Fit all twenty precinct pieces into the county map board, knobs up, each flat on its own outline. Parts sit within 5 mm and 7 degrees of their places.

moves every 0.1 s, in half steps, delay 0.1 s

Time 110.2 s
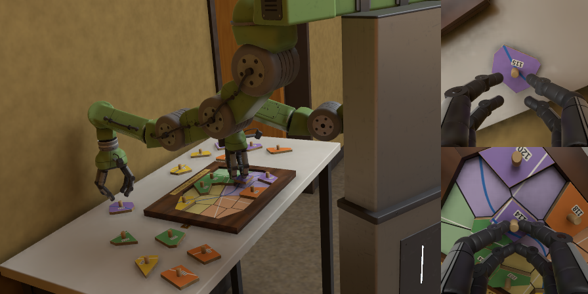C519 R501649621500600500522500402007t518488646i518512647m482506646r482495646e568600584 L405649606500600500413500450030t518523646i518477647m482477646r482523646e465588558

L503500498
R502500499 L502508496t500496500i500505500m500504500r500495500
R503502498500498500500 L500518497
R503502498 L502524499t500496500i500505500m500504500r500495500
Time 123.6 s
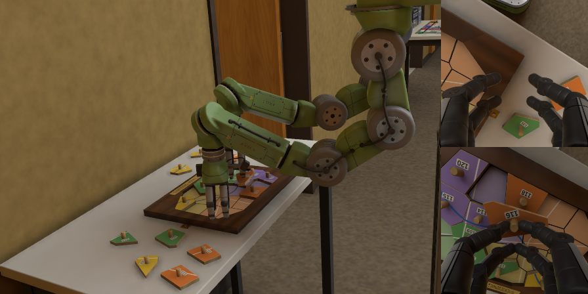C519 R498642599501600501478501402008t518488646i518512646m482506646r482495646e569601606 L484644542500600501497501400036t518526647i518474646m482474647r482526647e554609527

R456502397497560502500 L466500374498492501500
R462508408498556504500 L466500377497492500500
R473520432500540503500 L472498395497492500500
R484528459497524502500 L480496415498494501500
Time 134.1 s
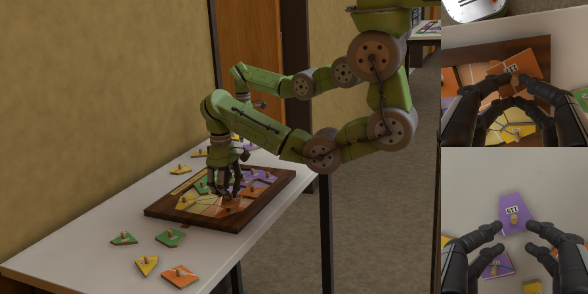C519 R514649716500600500494500400030t518477647i518523647m482523647r482477647e569590662 L494642576499600499428499431007t518512647i518489647m482494646r482506646e556604538

L545522581502540499500
L528530549502526499500
L513526523
L506520505503504500500
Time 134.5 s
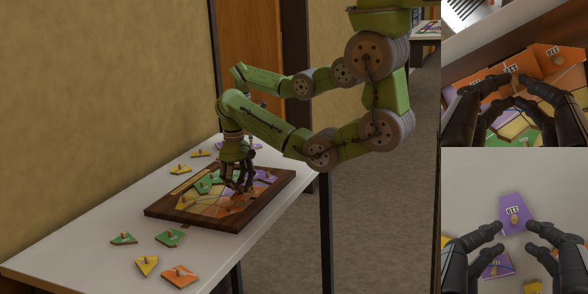C519 R514649716500600500494500400030t518477647i518523647m482523647r482477647e569590662 L500648589500600499415499448007t518512647i518489647m482494646r482506646e558607542

L503510498i500510496m500506497r500494497
L500502497503500500500t500495498i500507498m500503499r500497499
hold
Lr500497499
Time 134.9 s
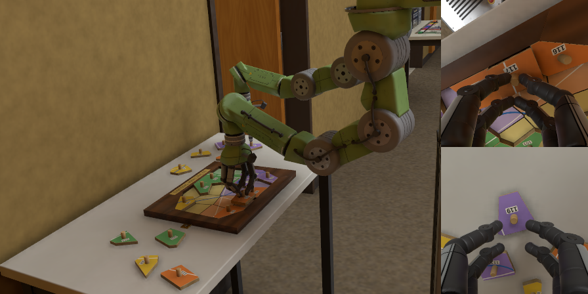C519 R514649716500600500494500400030t518477647i518523647m482523647r482477647e569590662 L500649589500600500414500448008t518512647i518488648m482494646r482507646e558608542

R503500498t500504500i500497500m500497500r500503500
R502508496t500506500i500495500m500495500r500506500 L500502497
R502518496t500506500i500495500m500495500 L502506496
R502522499t500506500i500495500m500495500r500506500 L502510496
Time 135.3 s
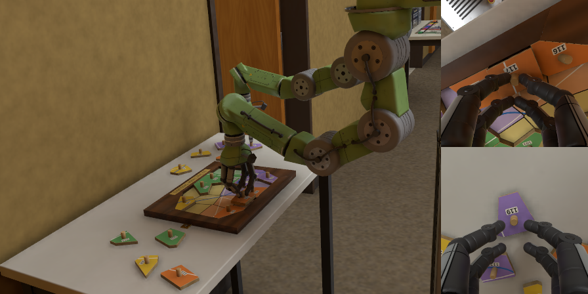C519 R514652716500600500494500400021t518482647i518519647m482519647r482482647e569591662 L500650589500600500414500448008t518512647i518488648m482494646r482507646e558609542

R502522499t500506500i500495500m500495500r500506500 L500512497
R502516496t500506500i500495500m500494500r500506500 L502512499
R502506496t500506500i500495500m500494500r500506500 L503510498
Rt500506500i500495500m500494500r500506500 L502504496500502500500
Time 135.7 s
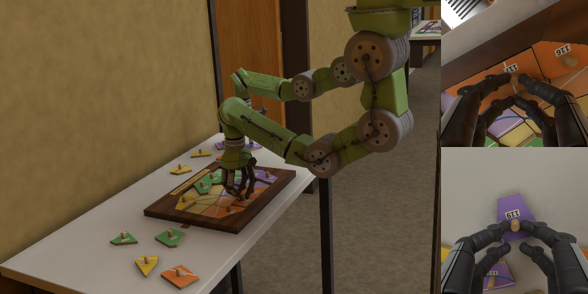C519 R514656716500600500494500400009t518489647i518514647m482513647r482488647e569591662 L500653589500600500414500448008t518512647i518488648m482494646r482507646e559610541

Rt500501500i500499500m500494500r500506500 L502500496
Rt500500499m500494500r500506500
Rt500505498i500495498m500498499r500503499
Rt500509496i500490496m500494496r500506496
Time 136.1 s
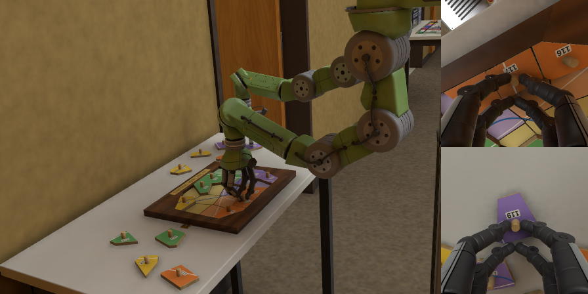C519 R514656716500600500494500400008t518490647i518514647m482508647r482494647e569591662 L500653589500600500414500449008t518512647i518488648m482494646r482507646e558610541

Rt500511496i500487495m500491495r500509495
Ri500486495 Lt500496499i500506498m500502499r500498499
Ri500487495 Lt500499500i500502500m500501500r500499500
Lt500501500i500499500m500499500r500501500
R502492499 Lt500501500m500499500r500501500
R502484499 Lt500502500i500498500m500498500r500502500
R502464496 Lt500502500i500497500m500497500r500503500
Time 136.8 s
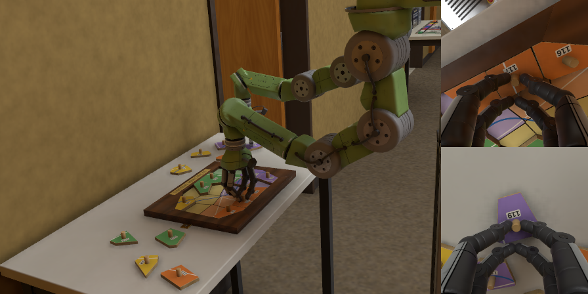C519 R514654716500600500494500400007t518491647i518514647m482507646r482495646e569591662 L501653589500600500414500449011t518514648i518487648m482492646r482508646e558610541

R502446493 Lt500505499i500493500m500492500r500508500
R500442480500504500500 L502490496t500510499i500487499m500487500r500513500
R499448463500508500500 L502480496t500508499i500486499m500488500
R501466436500512500500 L498470491t500504500i500494499
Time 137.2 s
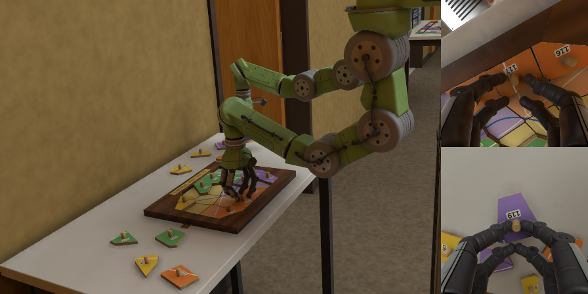C519 R514643713499600500491500400007t518491647i518514647m482507646r482495646e570591659 L501651589500600500414500449030t518523647i518477647m482481646r482519646e558609541

R500486414499518498500 L492464483500502500500i500499500r500504500
R498496400499520498500 L482470461500504500500t500499500i500502500r500502500
R498498393499522498500 L470482435500508500500i500502500m500499500
R498500390499522498500 L456492410500510500500
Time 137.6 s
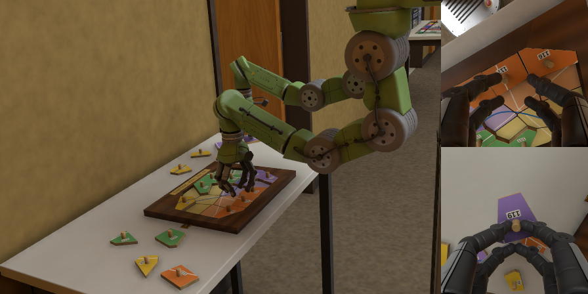C519 R514641692499600501476501403007t518491647i518514647m482506646r482495646e574599647 L497645580500600500412500452031t518523647i518476646m482478646r482523646e558606539

R498500390499522498500 L446498395500512500500
R498500390499524498500 L446498390500512500500
R500500392499524498500e506512472 L444498389498512501500e482478471
R500500392497522500500 L444500389498514501500
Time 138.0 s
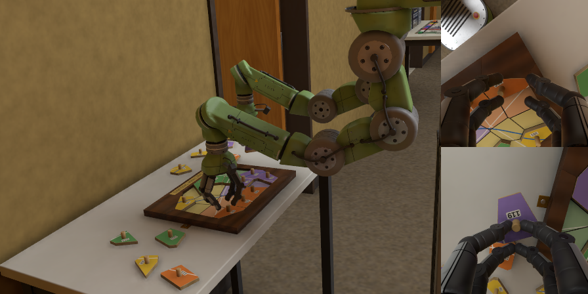C519 R514641669500600501460501409007t518491647i518514647m482506646r482495646e578605635 L485645557500600501408501460030t518523646i518477646m482477646r482523646e555603531

R500502392497522500500 L444500389498514501500
R501502393499522498500 L445498386498514501500
R499500394499522498500 L444498389498512501500
R500500392497522500500 L444498389498512501500
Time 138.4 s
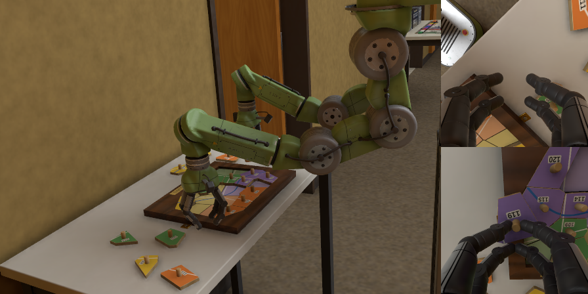C519 R514641645500600501445501417007t518491647i518514647m482506646r482495646e583607624 L473645532501600501405501470030t518523646i518477646m482477646r482523646e547599525

R501500393497522500500 L446498390497514502500
R501504400497522500500 L449500398498512504500
R501512413497520500500 L455504409500510503500
R501522436499514498500 L467510432498508501500
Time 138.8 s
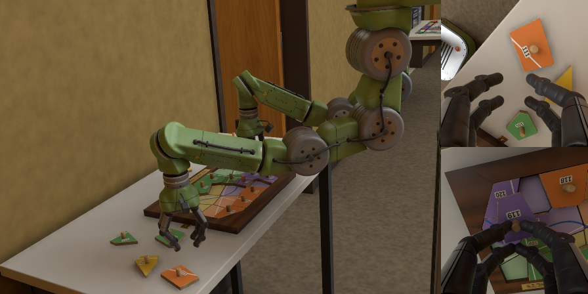C519 R514643623500600500432500427007t518491647i518514647m482506646r482495646e586608617 L462646509501600501402501479030t518523646i518477646m482477646r482523646e537596517

R502528460500508500500 L479516460
R504528482498504501500 L491516485498502504500
R503520498 L498510497
R504510502 L503504500
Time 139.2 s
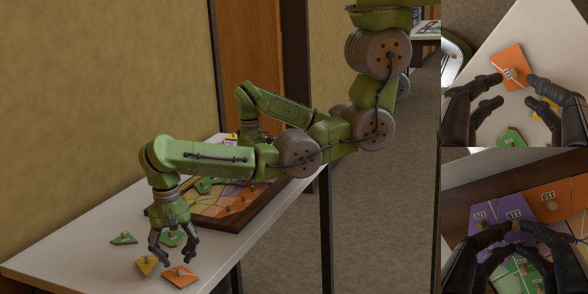C519 R514648618500600500429501430007t518491647i518514647m482506646r482495646e586613615 L459649503500600500402500481030t518523646i518477646m482477646r482523646e535596514

L504500502500500500500
hold
L503498500
hold
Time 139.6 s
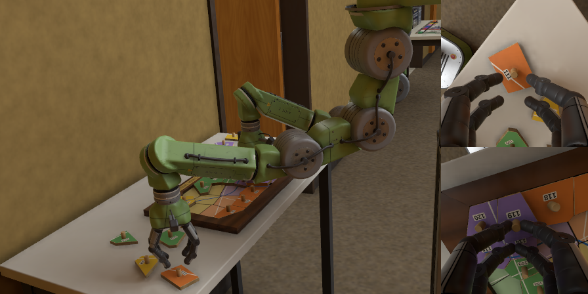C519 R514649618500600500429500430007t518491647i518514647m482506646r482495646e586613615 L459649503500600500402500481030t518523646i518477646m482477646r482523646e535596514

hold
R502498503
R504500505 L502496503
hold
hold
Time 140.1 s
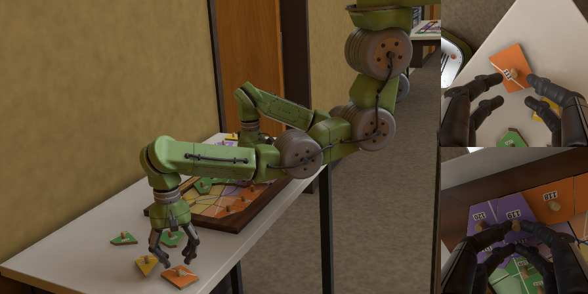C519 R514649618500600500429500429007t518491647i518514647m482506646r482495646e586613615 L459649503500600500402500481030t518523646i518477646m482477646r482523646e535596515

hold
L504510502t500495500i500505500m500504500r500496500
R504500502 L504520502
R504502502 L504524502t500495500m500504500r500496500
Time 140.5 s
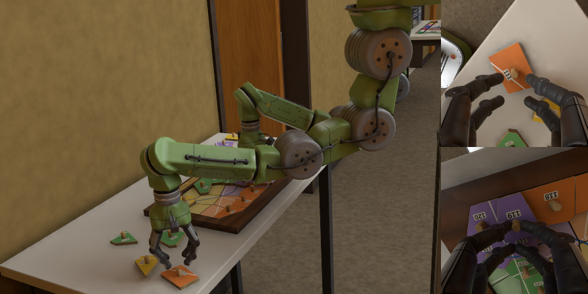C519 R514649618500600500429500429007t518491647i518514647m482506646r482495646e587613615 L459652503500600500402500481023t518519646i518480646m482480646r482521646e535597515

R504504502 L503522500t500495500i500505500m500504500r500495500
R501508502e501498502 L503516500t500495500m500504500
R503512500e501498502 L503504500t500495500i500505500m500504500r500495500
R504512502e501500502 L503500500t500495500i500505500m500504500r500495500
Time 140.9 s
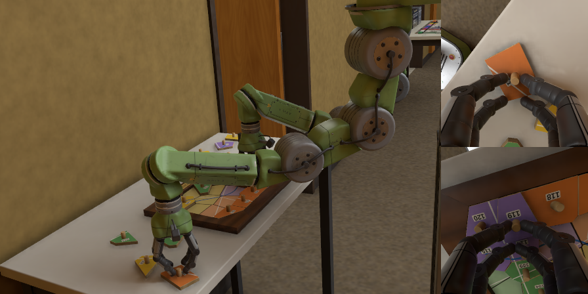C519 R514651619500600500429500429007t518491647i518514647m482506646r482495646e587613615 L459655503500600500402500481012t518513647i518485646m482484646r482516646e535598515

R504510502e503500500 Lt500495500i500505500m500504500r500495500
R503504500 Lt500501500i500499500m500504500r500495500
Li500500499m500504500r500495500
Lt500501499m500504500r500495500
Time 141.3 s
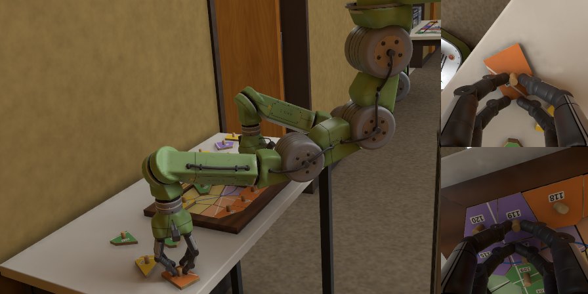C519 R514653619500600500429500429007t518491647i518514647m482506646r482495646e588613615 L459656503500600500402500481011t518513647i518485647m482489646r482510647e535598515

Lm500505500r500495500
Rt500506497i500489496m500494497r500506497 Lm500505500r500496500
Rt500502499i500496499m500498499r500502499 Lm500505500
Rt500499500i500501500m500501500r500499500 Lt500497499i500504499m500504498r500495498
Rt500499500m500501500r500499500 L501492502t500493498i500510497m500509495r500490495
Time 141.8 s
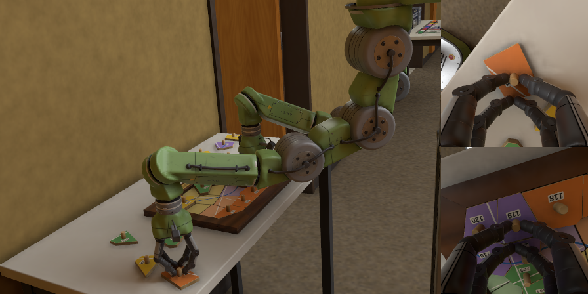C519 R514653619500600500429500429008t518490647i518515647m482507646r482494646e588613615 L459656503500600500402500481011t518513646i518486646m482493647r482506647e535598515

Rt500498500i500502500m500502500r500498500 L501484502m500509495r500489495
Rt500498500i500502500m500502500r500498500 L504464502i500508497m500508496r500491496
Rt500494500i500505500m500506500r500493500 L505448504
R503490500t500490499i500510499m500511500r500487500 L508442517500506500500i500508497r500491496
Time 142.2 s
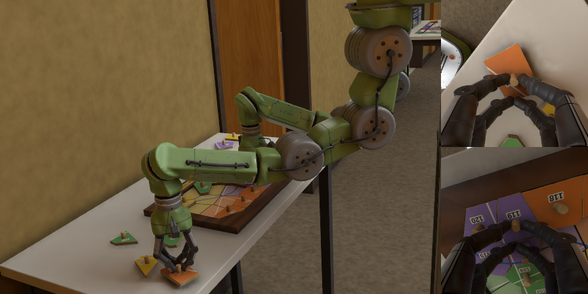C519 R514653619500600500429500429013t518488647i518517647m482509646r482492646e588613615 L459650503500600500402500481008t518511646i518487646m482493646r482505646e535596515

R502478503500502500500t500490499i500509499m500512500r500487500 L513448533500516500500t500494497i500509496m500509496r500490495
R502470509i500505500m500509501 L520466555499526498500t500493497
R499466518500504500500i500499500r500495501 L526486576499534498500
R493472543500514500500 L531496590500540500500
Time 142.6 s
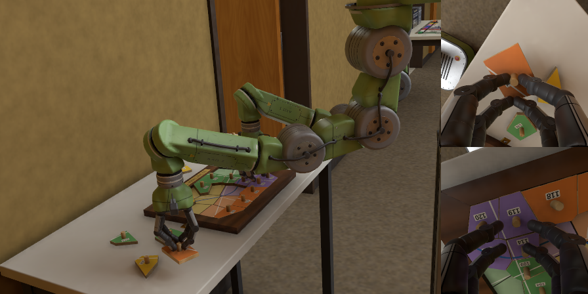C519 R514648620500600500428500430033t518477647i518526647m482521646r482479646e587610616 L462642512500600500400500496008t518511646i518487646m482493646r482505646e539594519

R485480569500522500500 L534498593500544500500
R479490594500530500500 L534498593502544499500
R476496612500536500500 L532498594502544499500
R475500618501538502500 L534500593500544500500
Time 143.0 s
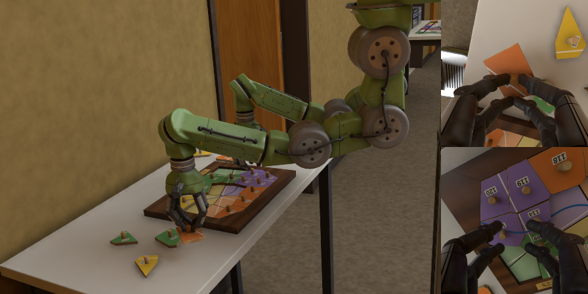C519 R510644637501600500416501445031t518477646i518524647m482522647r482477647e579607623 L468641533500600500404500529008t518511646i518487646m482493646r482505646e545595526

R475498618501538502500 L533498591500544500500
R477498617501538502500 L534498590502542499500
R477496617501538502500 L533498588502542499500
R475496618501538502500 L531500590502544499500
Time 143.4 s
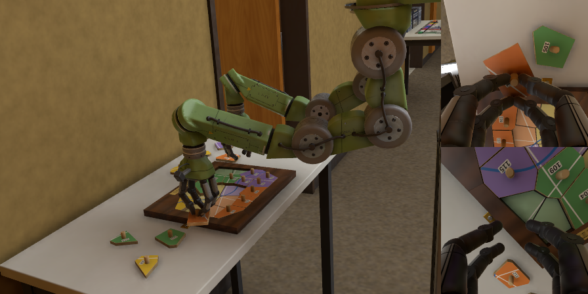C519 R503645662501600499404501472031t518477646i518523647m482522647r482477647e570603636 L475641553500600500419500558008t518511646i518487646m482493646r482505646e548594533

R475498618502538503500 L530500588502544499500
R478502608502536503500 L530504581502540499500
R478504596502532503500 L528510572502536499500
R485510569502524503500 L519520551500526500500
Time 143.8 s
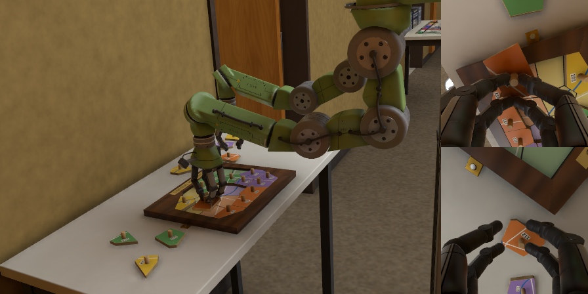C519 R497645687501600499400501499031t518477646i518523647m482522647r482477647e561592650 L481642573500600500442501581008t518511646i518487646m482493646r482505646e549594539

R492514542504516502500 L510528530501516502500
R495514516 L507528512503508500500
R498510501 L504520502503504500500
R500506497501500502500
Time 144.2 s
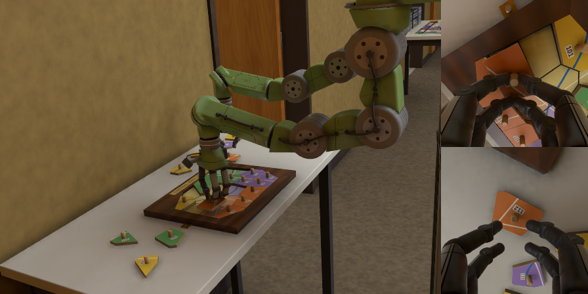C519 R495649696501600500400501509031t518477646i518523647m482522647r482477647e559589653 L483648579500600500451500587008t518511646i518487646m482493646r482505646e549596541

hold
hold
L502500499
hold
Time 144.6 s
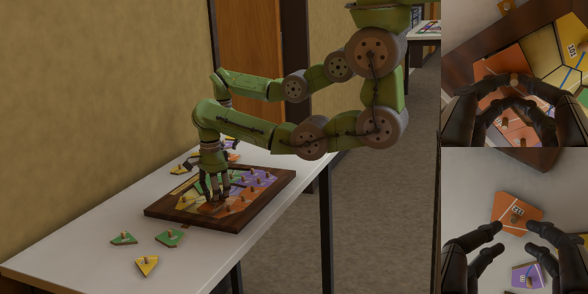C519 R495649696500600500400500509031t518477646i518523647m482522647r482477647e559589653 L483649579500600500452500588008t518511646i518487646m482493646r482505646e550597541

hold
R504496495 L500498497
R502494493 L499500496
hold
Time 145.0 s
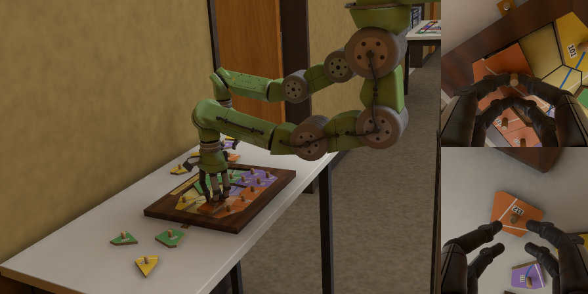C519 R495649696500600500400500509031t518477646i518523647m482522647r482477647e560589653 L483649579500600500452500588008t518511646i518487646m482493646r482505646e549597541

R502498496
hold
hold
R503510498t500504500i500495500m500495500r500505500e498512501 L502500496e494508502
R504520499t500505500r500506500 L501504494500502500500
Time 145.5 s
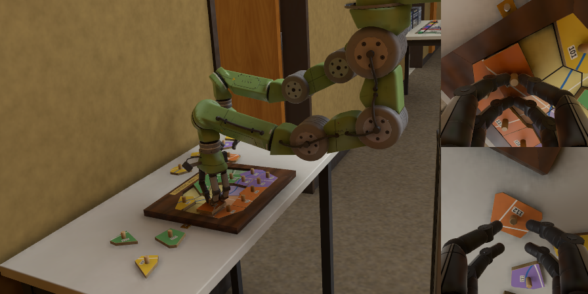C519 R495649695500600500400500509030t518477646i518523647m482522647r482477647e560590653 L482649579500600500452500588008t518511646i518487646m482493646r482505646e549598541

R504524499t500505500i500494500m500494500r500506500 L500510497
R502520499t500505500i500494500m500494500r500506500 L500510500
R503516498t500505500i500494500m500494500r500506500 L503512498
R503506498t500505500i500494500m500494500r500506500 L502510496
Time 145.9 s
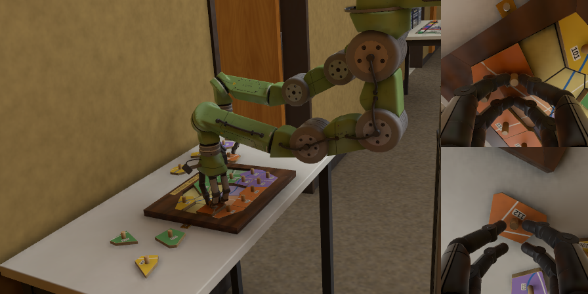C519 R495655696501600500400501509016t518484646i518516647m482515647r482485647e560592653 L482652578500600500452500588008t518511646i518487646m482493646r482505646e549599541

Rt500505500i500494500m500494500r500506500
Rt500505500i500494500m500494500r500506500
Rt500499500i500499500m500494500r500506500
Rt500502499i500495498m500497499r500503499
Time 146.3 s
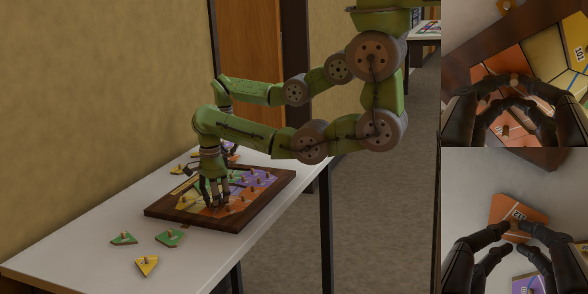C519 R495655696500600500400500509009t518488647i518513648m482508647r482492647e560592653 L482653578500600500452500588008t518511646i518487646m482493646r482505646e549599540

Rt500506497i500490495m500494496r500507496
Rt500509497i500488495m500491495r500509495
Rt500509497 Lt500495498i500507498m500507497r500492497
Lt500498499i500502499m500502499r500497499
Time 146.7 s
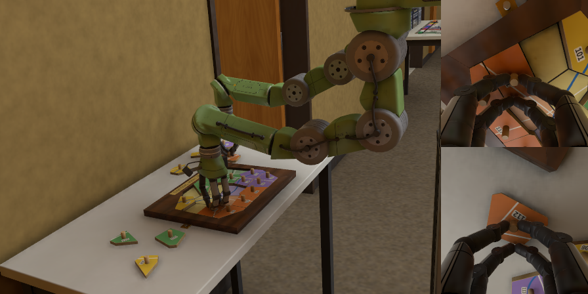C519 R495656696500600500400500509007t518488647i518511647m482506646r482494646e560592653 L482653578500600500452500588008t518511646i518487646m482493646r482505646e549599540

Lt500501500i500499500m500499500r500501500
R500494497i500488495 Lt500501500i500499500m500499500r500501500
R500486497 Lt500502500i500498500m500499500r500502500
R502464496 Lt500503500i500498500m500498500r500502500
R502446493500496500500 L502498496t500506500i500495500m500493500r500508500
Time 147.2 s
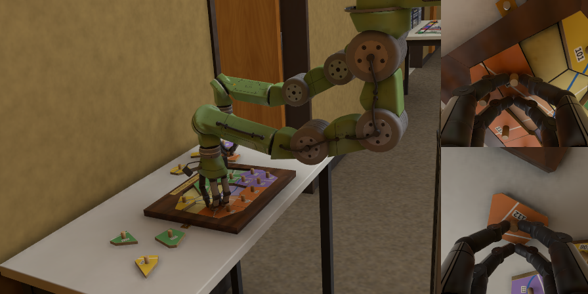C519 R495654696500600500400500509007t518488647i518511647m482506646r482494646e560592653 L482653578500600500452500588012t518513646i518485646m482491646r482507646e549599540

R499440476500488500500 L503490498t500510500i500490500m500486500r500518500
R498448451500478500500 L500478497t500507500i500492500r500515500
R492466418500460500500 L497468492500502500500i500496500r500509500
R485486385499444498500 L491466482
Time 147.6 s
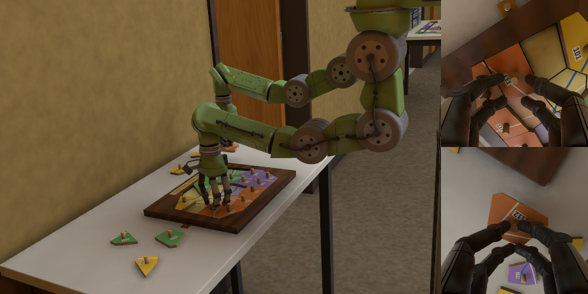C519 R494642688499600500400499496007t518488647i518511647m482506646r482494646e560594647 L482650578500600500453500588030t518522646i518477646m482479646r482522646e549598540

R483496364499434498500 L475472458500506500500
R483498357500430497500 L459482433500512500500
R483500351500430497500 L443490410500514500500
R482500349499428498500 L432496396500516500500
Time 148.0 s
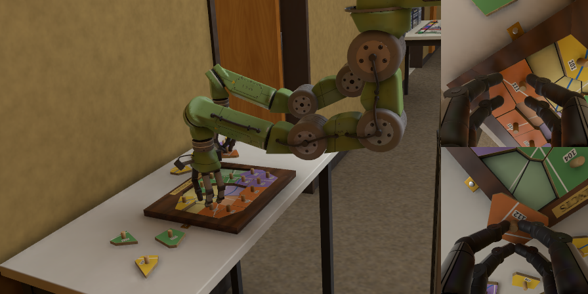C519 R491641659500600501414500449007t518488647i518511647m482506646r482494646e562600632 L475645567500600500458500591030t518523646i518476646m482477646r482523647e545594536

R485500350499428498500 L429498388500518500500
R487500349499428498500 L427498387498518501500
R488500350499430498500 L429498388500518503500
R489500352497430500500 L429498388500518503500
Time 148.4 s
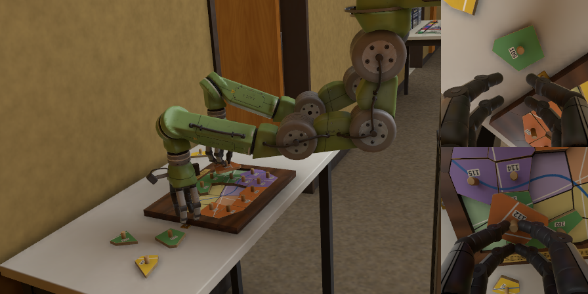C519 R488641626500600501453501412007t518488647i518511647m482506646r482494646e561600617 L459645542501600500471500596030t518523646i518476646m482477646r482523647e533590528

R491502361497436500500 L432500396500518503500
R495508375497442500500 L439504408500516503500
R497520408498456501500 L456512433498512501500
R498528446498474501500 L474516460497508502500
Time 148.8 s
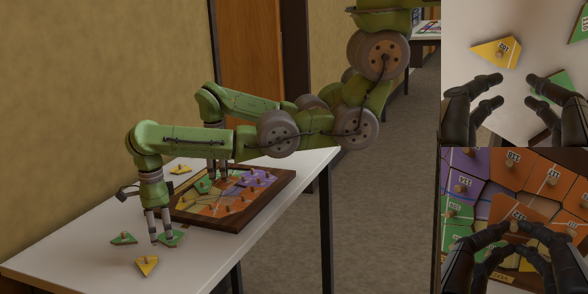C519 R486643597500600501498501400007t518488647i518511647m482506646r482494646e560600605 L445646520501600501483499599030t518523646i518476646m482477646r482523647e521584520

R503526478498488501500 L489514483
R504518495 L500510497500500503500
R504510502
hold
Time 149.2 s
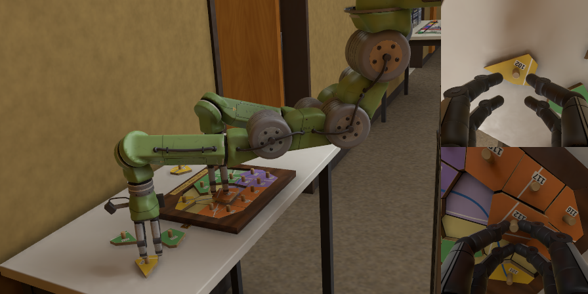C519 R486649592500600500507500400007t518488647i518511647m482506646r482494646e561601604 L443649516501600500485500599030t518523646i518476646m482477646r482523647e520584519

hold
hold
hold
hold
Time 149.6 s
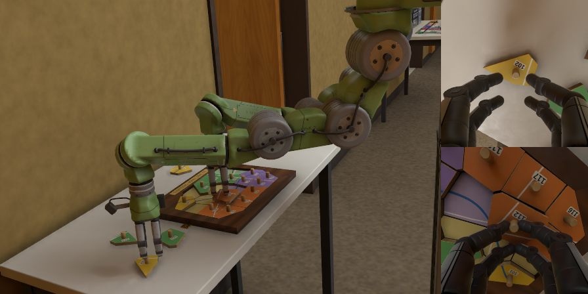C519 R486649592500600500507500400007t518488647i518511647m482506646r482494646e561601604 L443649516500600500485500599030t518523646i518476646m482477646r482523647e520585519

R504498505 L504498505
R505498506 L505498506
hold
L503496500
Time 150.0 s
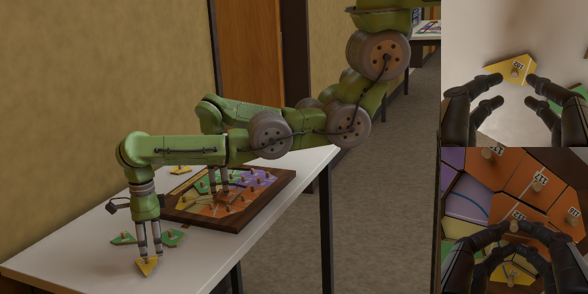C519 R486649592500600500506500400007t518488647i518511647m482506646r482494646e561601604 L443649517500600500485500599030t518523646i518476646m482477646r482523647e520585520

hold
Lm500501500r500499500
R503500500500498500500 L506506501t500496500i500504500m500505500r500495500
R503502500500496500500 L506516501
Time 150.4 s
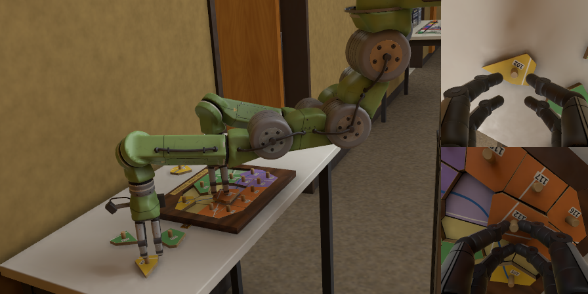C519 R486649592500600500507500400007t518488647i518511647m482506646r482494646e561601604 L443649517500600500485500599030t518523646i518477646m482478646r482522647e521585519

R504502502500496500500 L503522500t500496500i500504500m500505500r500495500
R504502502 L503524500t500496500i500504500m500505500r500495500
R503506500 L503518500t500496500i500504500m500505500r500495500
R503510500 L504508502t500496500i500504500m500505500r500495500
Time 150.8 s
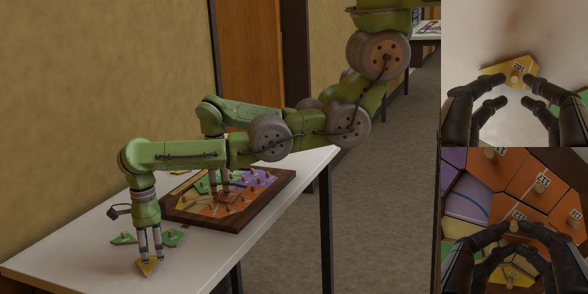C519 R486650592500600500509500400007t518488647i518511647m482506646r482494646e561602604 L443655516501600500485500599019t518517646i518482646m482484647r482516647e520587519

R503510500 Lt500496500i500504500m500505500r500495500
R504508499t500508496i500489496 Lt500496500i500504500m500505500r500495500
R504506499 Lt500496500i500504500m500505500r500495500
Lt500501500i500501500m500505500r500495500
